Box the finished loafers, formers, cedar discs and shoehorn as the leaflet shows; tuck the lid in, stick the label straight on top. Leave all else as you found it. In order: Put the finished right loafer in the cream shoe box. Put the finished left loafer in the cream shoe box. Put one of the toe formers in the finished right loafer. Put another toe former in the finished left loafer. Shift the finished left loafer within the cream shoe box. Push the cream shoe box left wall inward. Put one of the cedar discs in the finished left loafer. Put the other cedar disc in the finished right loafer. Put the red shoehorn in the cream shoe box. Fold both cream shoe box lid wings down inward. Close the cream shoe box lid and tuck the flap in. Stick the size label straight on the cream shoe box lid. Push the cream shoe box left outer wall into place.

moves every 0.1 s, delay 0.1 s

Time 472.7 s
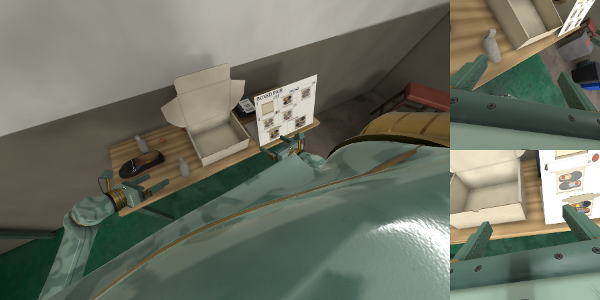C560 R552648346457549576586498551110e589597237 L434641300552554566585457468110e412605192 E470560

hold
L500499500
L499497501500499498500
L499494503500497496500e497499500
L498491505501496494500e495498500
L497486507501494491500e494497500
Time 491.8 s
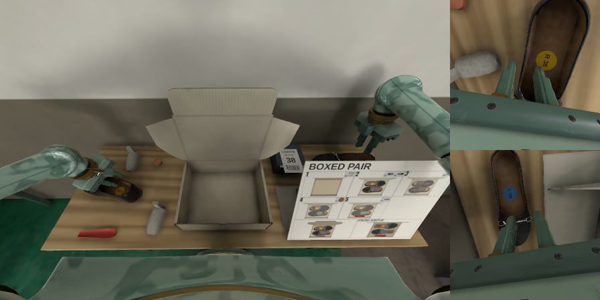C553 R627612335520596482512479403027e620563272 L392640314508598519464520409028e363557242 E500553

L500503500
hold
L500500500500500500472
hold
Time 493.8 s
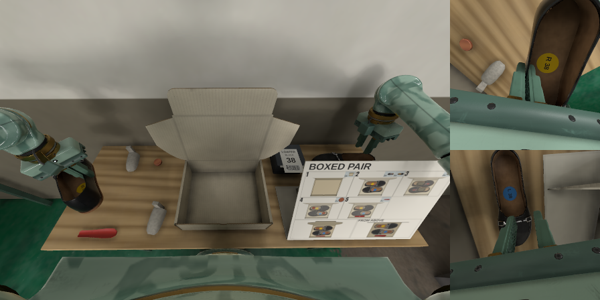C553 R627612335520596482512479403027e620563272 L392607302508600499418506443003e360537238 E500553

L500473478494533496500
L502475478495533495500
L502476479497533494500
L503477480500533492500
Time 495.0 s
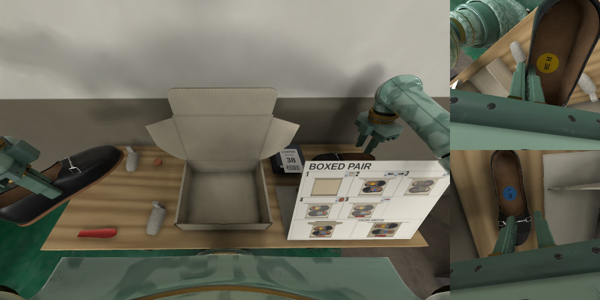C553 R627612335520596482512480403027e620563272 L406584281522596482442528577003e361523227 E500553

L550512511506517499500
L549514512505514500500e511561557
L548514514504512500500
L549515515504511501500
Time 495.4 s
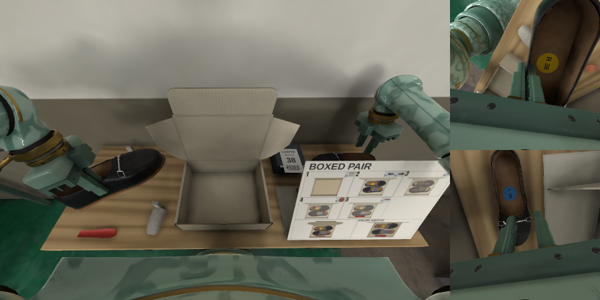C553 R627612334520596482512479403027e620563272 L427590285518597484467521592003e362547248 E500553

L548516515503510502500
L547515515503509502500
L548515515503509502500
L548516514503509502500e546522540
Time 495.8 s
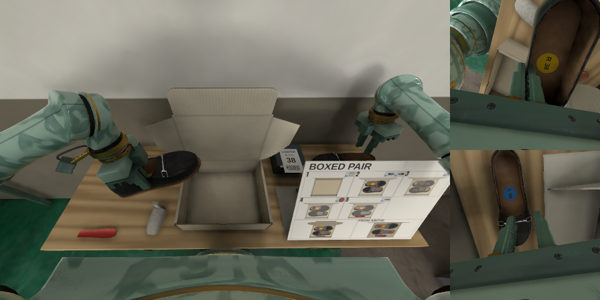C553 R627612334520596482512479403027e620563272 L448598292512598486481516597003e377563274 E500553

L547516514503509502500e548520533
L546516515503509502500e549517528
L546516515503508502500e549514523
L546516514502508502500e550513519
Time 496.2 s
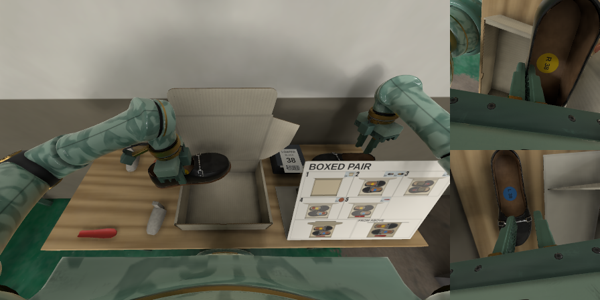C553 R627612335520596482512480403027e620563272 L470606299506599489495512599003e399572290 E500553

L543515514502508502500e548512514
L534512511502507502500e538509508
L523508508502505501500
L511504503
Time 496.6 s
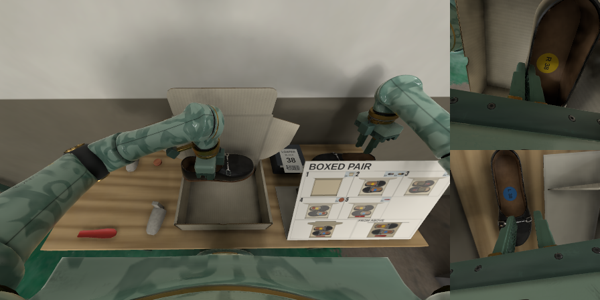C553 R627612334520596482512479403027e620563272 L488612305499600491507509599003e419576297 E500553

L502502500
hold
hold
L500499500
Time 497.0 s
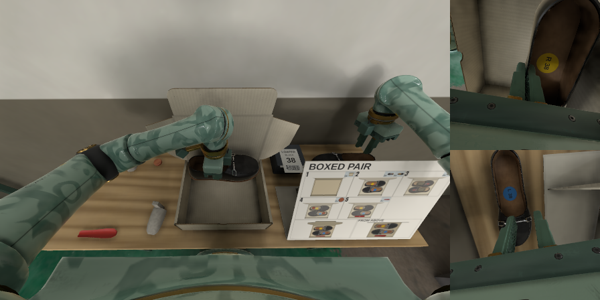C553 R627612335520596482512479403027e620563272 L491614306499600492509508599003e423577297 E500553

hold
L499505501499500500500
L497515503498501500500
L497526503498501500500
L498534501e505529480
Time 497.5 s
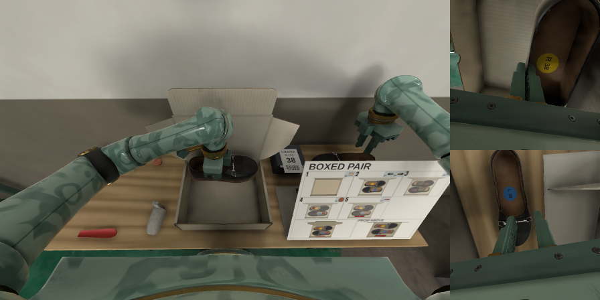C553 R627612335520596482512479403027e620563272 L491617307499599489509511599003e423580296 E500553

L499536500e507531476
L499537500e507528476
L500531501e507522480
L500522503e506515486
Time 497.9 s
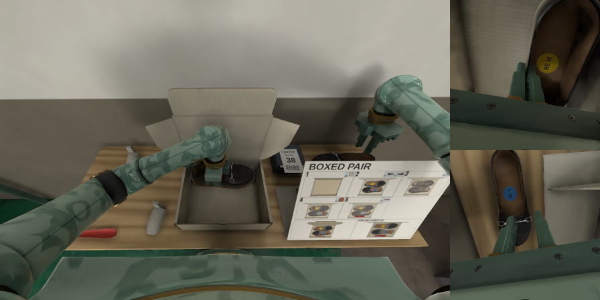C553 R627612335520596482512480403027e620563272 L490633307499599488510512599003e425592286 E500553

L500514504e505508491
L500508504
L500504503501500500517
L500502501
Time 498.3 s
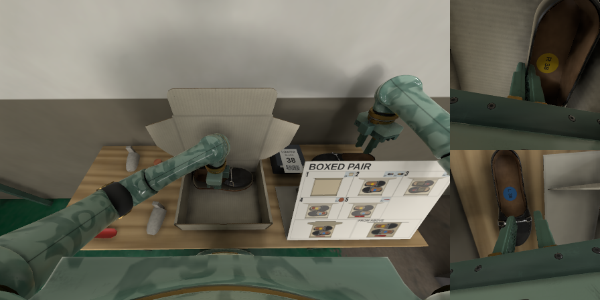C553 R627612335520596482512480403027e620563272 L490641309499599488510512599003e428597282 E500553

hold
hold
hold
hold
Re502495500
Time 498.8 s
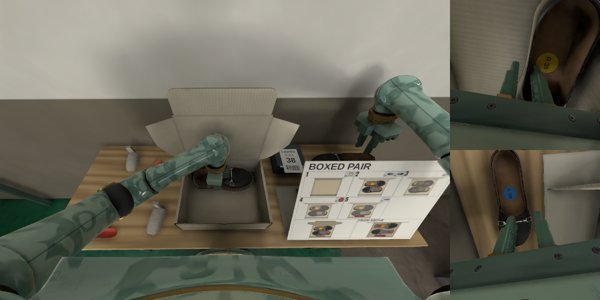C553 R627612335520596482512479403027e620563272 L490642309499599489510511599020e428597281 E500553

Re505487500
Re507482500
Re506481501
Re505482501
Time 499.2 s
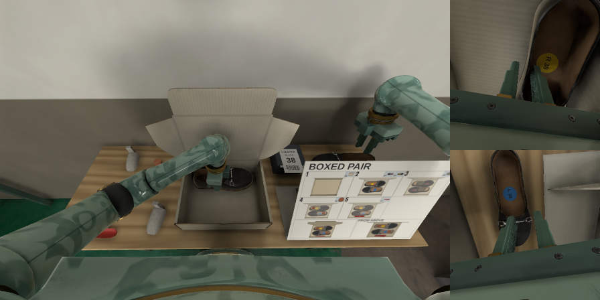C553 R627612335520596482513479403027e622559272 L490642309499599489510511599020e428597281 E500553

Re504482501
Re503482502
Re502483503
Re501483504
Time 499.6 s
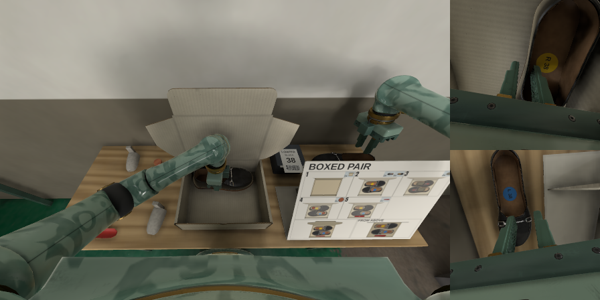C553 R627613335520596482513479403027e623551273 L490642309499599489510511599020e428597281 E500553

Re501482503
Re500483503
Re499484503
R500498500e498483504
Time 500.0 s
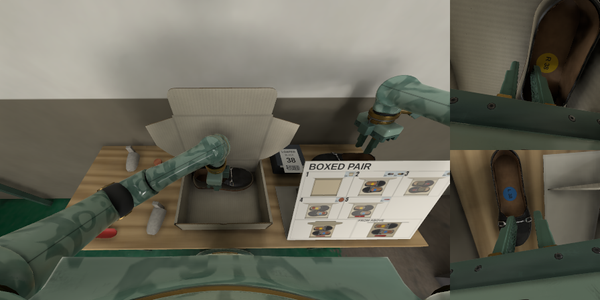C553 R627613335519596482513479403027e624543274 L490642309499599489510511599020e428597281 E500553

Re497483506
R500499500e496482506
Re496483504
R500499499e495483505
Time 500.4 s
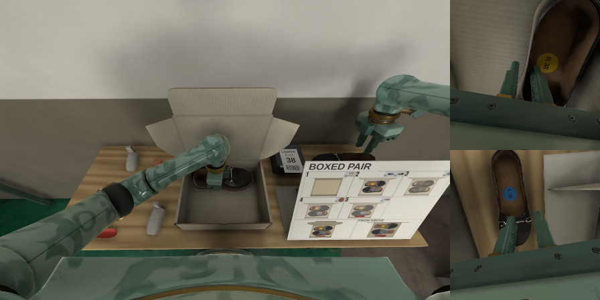C553 R627612335519596482513479403027e622535276 L490642309499599489510511599020e428597281 E500553

R500499499e494483506
hold
hold
hold
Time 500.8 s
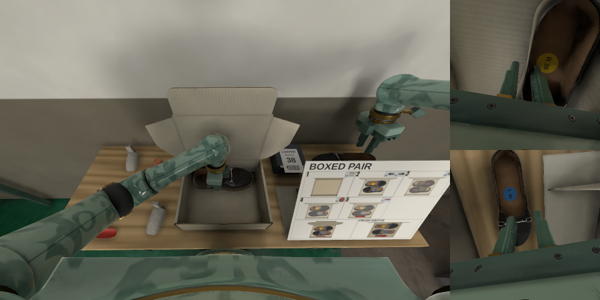C553 R627612334519596482513479403027e621529278 L490641309499599489510511599020e428597281 E500553

R501501499 L500497500
R504509497502501502500 L499487501
R507519495504502506500e510516488 L500475501500499500500
R510527493505502509500e513526483 L501465497
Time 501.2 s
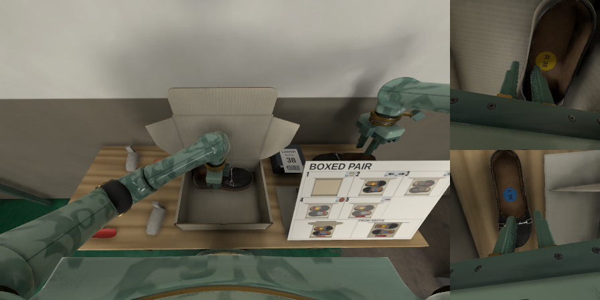C553 R629615334517597484512482403027e621530278 L490637309499599489509511599020e427595283 E500553

R512532491506502510500 L501460491500500500510
R510533492505502508500 L498459484
R506531495504501506500 L492463478501500499500
R503529496 L478480477504501496500e469493495
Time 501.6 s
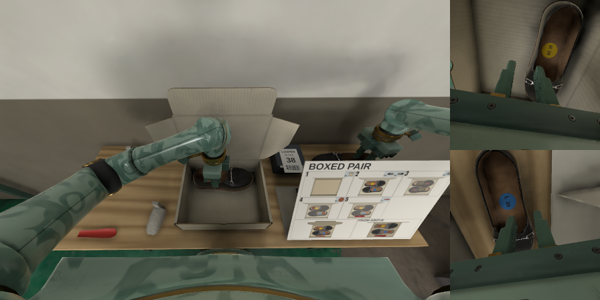C553 R633629331503599490512490401027e625540272 L490620305499600491509509599030e423585292 E500553

R501527496 L464497478506502494500e457511474
R499520497 L455501484504502494500e452512466
R499513499501500500473 L453498490501502495500e452506465
R500507500 L452497493499502496500e454500464
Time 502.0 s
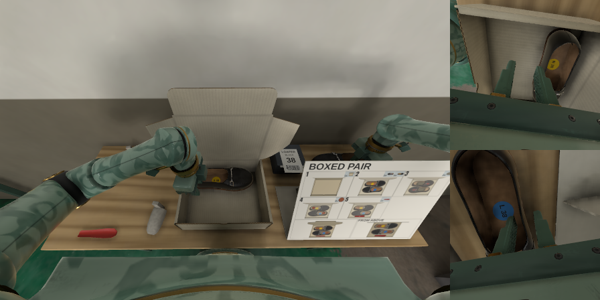C553 R633640330501600491512491401027e624546274 L474617297508600498511502599030e406585284 E500553

L451496493498502496500e455495461
L451496493499501496500e457491458
L452497494500501496500e460488455
L453498493500502495500e464485452
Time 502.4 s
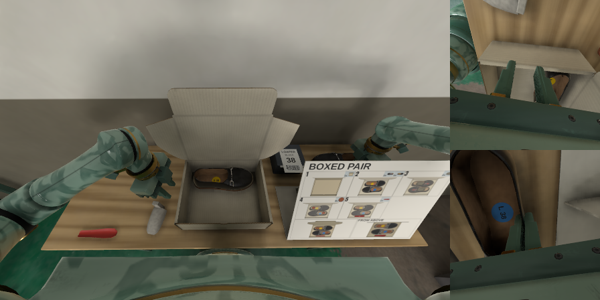C553 R633641329501600491512491401003e624547274 L452616294515599496514502599030e386584267 E500553

L455499492500501495500e468482452
L465499494501501497500
L477500496501501499500
L488500498
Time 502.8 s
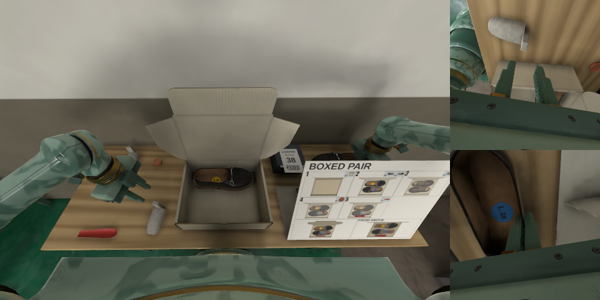C553 R633641329501600491512491401003e624547274 L435615292522598497516500599030e372576247 E500553

L497500499500500500500
L500500500
hold
R500498501
R500488501
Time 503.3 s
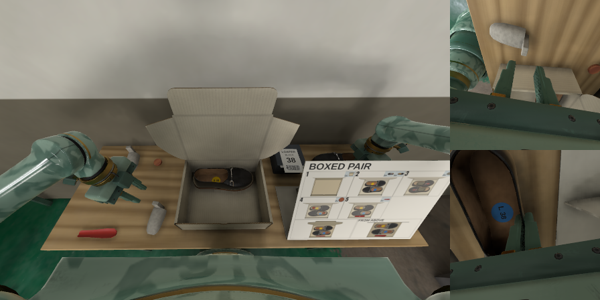C553 R633641329501600491512491401003e624547274 L433615291522598497516500599030e370574244 E500553

R500474500
R498459499
R495449498
R489447495
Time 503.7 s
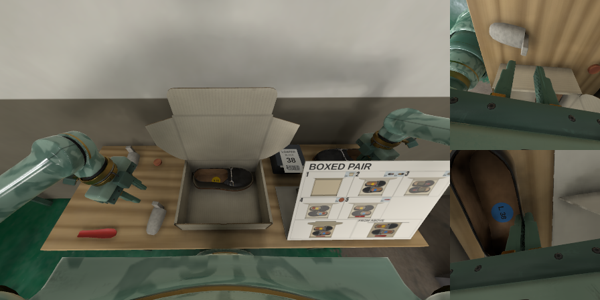C553 R633631329502600492512492401003e626542270 L433615291522598496516500599030e370574244 E500553

R483450491501500501500e511480477
R478452488
R475454486501500502500
R475454485502500502500
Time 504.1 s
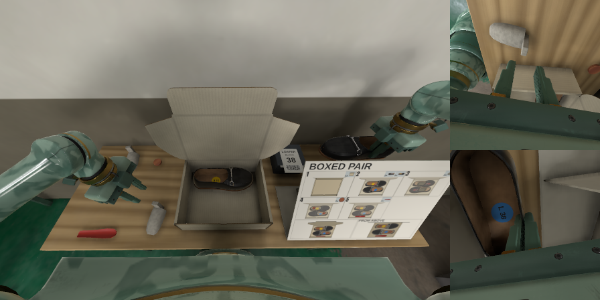C553 R626608326502600494512494401003e631533260 L433615291522598496516500599030e370574244 E500553

R475455485
R473456485501500501500
R469458485501500501500
R465461485501500501500
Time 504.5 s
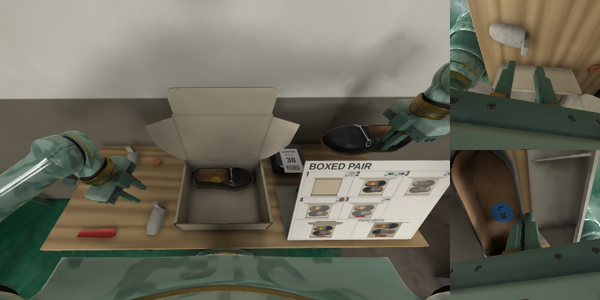C553 R615589319501600497512497401003e634531251 L433615291522598496516500599030e370574244 E500553

R462465484501499501500
R458469483501499500500
R456474483e496483507
R453479484e494479511
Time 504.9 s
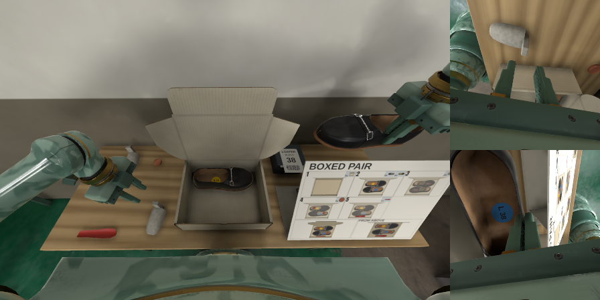C553 R599573313501600500512500401003e634528250 L433615291522598496516500599030e370574244 E500553

R452483484500499500500
R450487484501499500500
R449490484501499500500
R449493484500499500500
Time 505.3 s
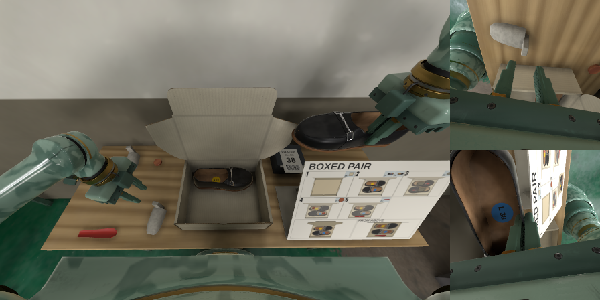C553 R578567306502600501513501401003e630519257 L433615291522598496516500599030e370574244 E500553

R448495485500499500500
R448498486500499500500
R448501486499499500500
R449505485499500500500
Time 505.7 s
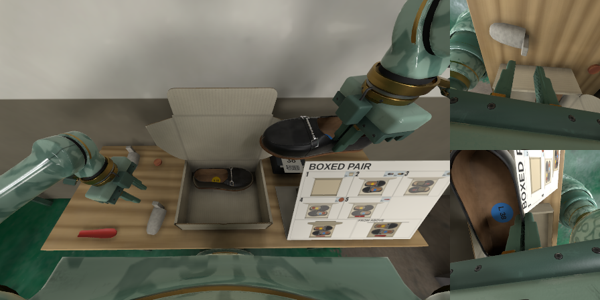C553 R555565300504600502514501401003e620507270 L433615291522598496516500599030e370574244 E500553

R449508485500500500500e457479532
R450511486500499500500e453483531
R451516486499499500500e451491531
R454522488499500501500e451501530
